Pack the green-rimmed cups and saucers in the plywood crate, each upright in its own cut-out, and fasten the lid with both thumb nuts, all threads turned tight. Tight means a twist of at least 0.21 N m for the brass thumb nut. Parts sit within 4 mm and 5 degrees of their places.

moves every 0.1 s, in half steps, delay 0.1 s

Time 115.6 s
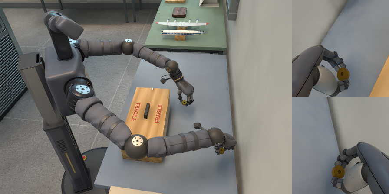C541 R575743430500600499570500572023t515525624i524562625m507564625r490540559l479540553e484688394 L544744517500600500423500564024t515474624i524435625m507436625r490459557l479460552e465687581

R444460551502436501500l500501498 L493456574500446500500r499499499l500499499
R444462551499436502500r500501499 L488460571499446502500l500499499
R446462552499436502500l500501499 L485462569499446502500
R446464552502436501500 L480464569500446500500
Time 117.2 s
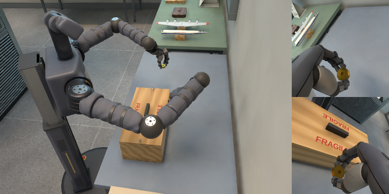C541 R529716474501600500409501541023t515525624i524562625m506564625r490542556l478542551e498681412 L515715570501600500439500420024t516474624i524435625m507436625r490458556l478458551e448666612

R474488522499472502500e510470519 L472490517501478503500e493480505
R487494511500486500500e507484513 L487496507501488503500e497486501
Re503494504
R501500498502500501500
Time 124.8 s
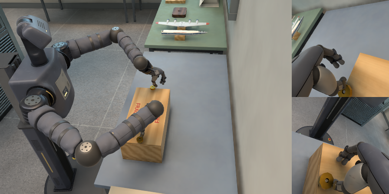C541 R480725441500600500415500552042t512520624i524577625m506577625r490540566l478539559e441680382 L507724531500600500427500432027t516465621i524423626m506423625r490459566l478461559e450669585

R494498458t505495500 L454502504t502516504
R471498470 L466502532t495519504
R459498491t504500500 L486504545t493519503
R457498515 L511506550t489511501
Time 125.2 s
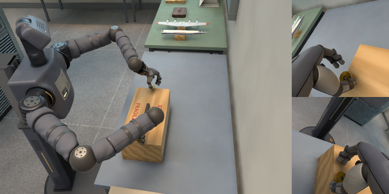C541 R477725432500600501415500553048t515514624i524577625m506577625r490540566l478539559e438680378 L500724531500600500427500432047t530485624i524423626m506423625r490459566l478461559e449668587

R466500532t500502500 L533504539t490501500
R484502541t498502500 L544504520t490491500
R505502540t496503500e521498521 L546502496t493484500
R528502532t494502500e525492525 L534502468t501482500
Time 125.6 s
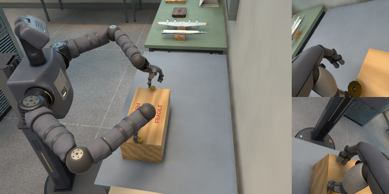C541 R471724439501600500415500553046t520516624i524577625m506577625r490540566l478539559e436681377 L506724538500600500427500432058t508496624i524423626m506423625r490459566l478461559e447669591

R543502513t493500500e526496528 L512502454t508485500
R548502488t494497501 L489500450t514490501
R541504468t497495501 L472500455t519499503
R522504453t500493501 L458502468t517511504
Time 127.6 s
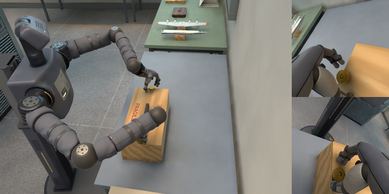C541 R481725433500600501415500553046t514516624i524577625m506577625r490540566l478539559e440680381 L499724528501600500427501432064t515502623i524423626m506423625r490459566l478461559e450669585

L502504501t500485501
Lt500491500
L497498496
hold
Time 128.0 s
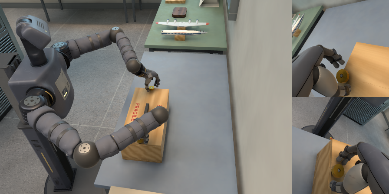C541 R483725433500600500415500553046t515516624i524577625m506577625r490540566l478539559e441679381 L499725528500600500427500432047t515485624i524423626m506423625r490459566l478461559e450669585

hold
hold
hold
hold
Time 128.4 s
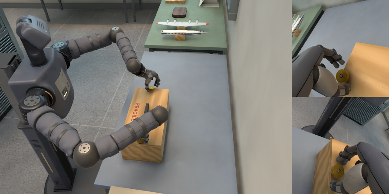C541 R483725433500600500415500553046t515516624i524577625m506577625r490540566l478539559e441679381 L499725528500600500427500432046t515484624i524423626m506423625r490459566l478461559e450669585

R486500497 L494500510
R473500494 L491500525
R468498496 L495500529
R468498500 L504498530
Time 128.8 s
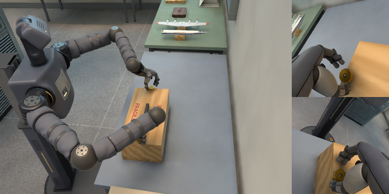C541 R479725432500600500415500553046t515516624i524577625m506577625r490540566l478539559e439680379 L498725531500600500427500432046t515484624i524423626m506423625r490459566l478461559e449669587

R465500510 L518500530
R462502523t500504500 L531500531
R473502536t499506499 L540500518t501495500
R492500544t497507499e516498516 L545500502t505492500
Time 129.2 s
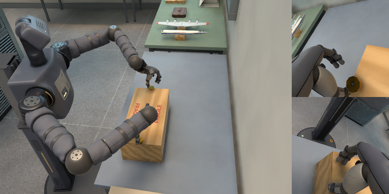C541 R471725435501600500415500553050t518512625i524577625m506577625r490540566l478539559e435680376 L502725537500600500427500432052t510490624i524423626m506423625r490459566l478461559e446669591

R518500537t495506499e525496525 L536502476t508491501
R539502524t494502500e530498533 L519502458t512494501
R545504497t498499500e521496523 L493504450t511501501
R540502477t498495501e513498514 L470502456t508506501e512498479
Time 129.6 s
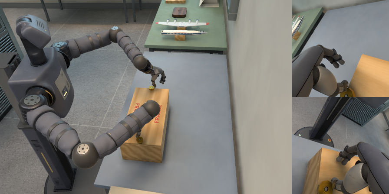C541 R476725442500600500415500553039t514523623i524577625m506577625r490540566l478539559e440680380 L507725533500600500427500432036t515474624i524423626m506423625r490459566l478461559e449669587

R526502462t501491501 L456502476t503510501e501498498
R506502456t503490501 L454502500t498512501e493494512
R483500461t506493501 L465502522t495510501e485498526
R463498475t507497501 L484500537t493507500
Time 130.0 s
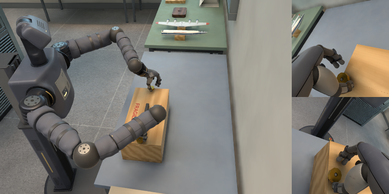C541 R480725434500600501415500553048t511514624i524577625m506577625r490540566l478539559e440680381 L500725529500600500427500432046t523484624i524423626m506423625r490459566l478461559e450669586

R456498501t505500501 L509498542t494502500
R459500521t503503500 L521500537t494498500
R476502535t501505500 L500500512t497495500
R496502541t498505500 L472500484t500491500
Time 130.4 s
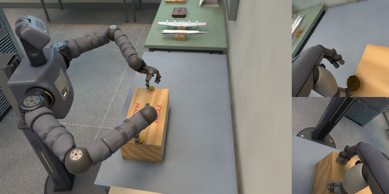C541 R471725435501600500415500553050t519512625i524577625m506577625r490540566l478539559e435680376 L500725537500600500427500432054t513492625i524423626m506423625r490459566l478461559e446669591

R516500537t495505500 L476502457t501493500
R535500524t492502500 L496502445t501497500
R547502501t492498499 L508502461
R547504481t493493500e513490514 Lt501500500
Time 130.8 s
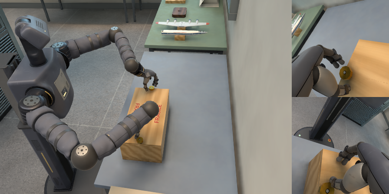C541 R475725442500600500415500553037t517525624i524577625m506577625r490540566l478539559e439681380 L497725528500600500427500432046t514484625i524423626m506423625r490459566l478461559e449670587

R532504463t496488501
R512502454t501487501
R487500458t505490501
R465500472t507495501
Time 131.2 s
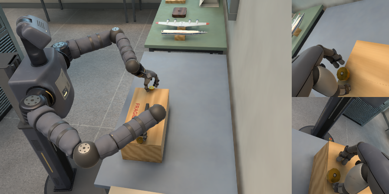C541 R480725435500600501415500552048t508514624i524577625m506577625r490540566l478539559e440680381 L498726528500600500427500431046t515484625i524423626m506423625r490459566l478461559e450670585

R457500495t506500500 L498498499
R460500519t505504500
R475500537t502505500
R492500544t499508500
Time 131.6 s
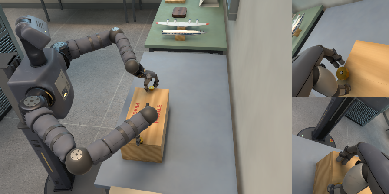C541 R472725435500600500415500553054t519508624i524577625m506577625r490540566l478539559e435680376 L497725527500600500427500432046t515484625i524423626m506423625r490459566l478461559e450670585

R515498538t495509500
R536500527t491506500
R548502504t489500500
R549504481t490494500e517494519
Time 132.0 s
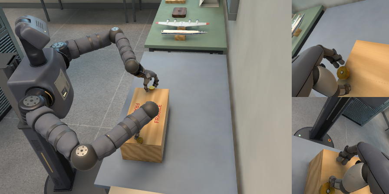C541 R475725441500600500415500553037t519525623i524577625m506577625r490540566l478539559e439681380 L497725528500600500427500432046t515484625i524423626m506423625r490459566l478461559e450670585

R535504462t494489501e502490501
R516502454t499487501
R510500462t504489501
R513500477t507494501
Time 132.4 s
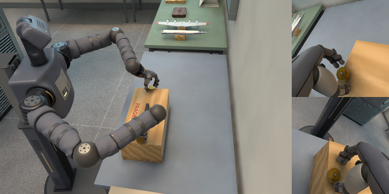C541 R481725435500600501415500552046t508516624i524577625m506577625r490540566l478539559e441680381 L498726528500600500427500432046t515484625i524423626m506423625r490459566l478461559e450670585

R511500492t505500500
Rt503503500
hold
Rt501502500
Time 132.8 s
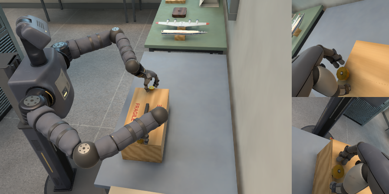C541 R482725433500600500415500553048t514514624i524577625m506577625r490540566l478539559e440680381 L498725528500600500427500432046t515484625i524423626m506423625r490459566l478461559e450670585

hold
hold
L499500502
hold
